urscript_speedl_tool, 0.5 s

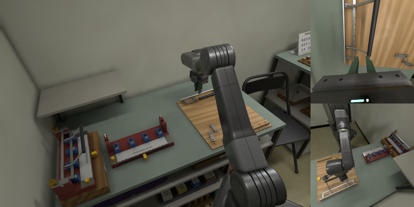R 189 719 976, 0 100 -1, 52 -1 -86, 21. Base. Camera 851, -6 63 77, 99 10 0

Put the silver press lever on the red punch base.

speedl(in_tool([0.161, -0.056, 0.108, 0.00, 0.00, 0.32]), a=5)
rq_move(206)
set_base([0.000, 0.000, 0.000])
